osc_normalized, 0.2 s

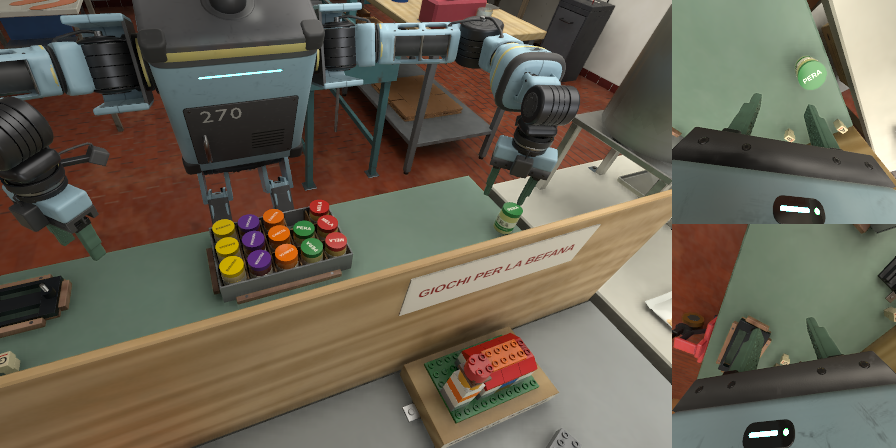R 409 -328 155, 1 0 -100, 70 71 0, 61. L 490 491 126, 1 0 -100, 71 71 0, 61. Base. Camera 917 -95 631, -64 28 -72, 35 94 6

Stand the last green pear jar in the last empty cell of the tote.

[0.000, 0.000, 0.000, 0.000, 0.000, 0.000, -0.10, 0.010, 0.208, -0.045, 0.000, 0.000, 0.000, -0.10, 0.000, 0.000, 0.000]
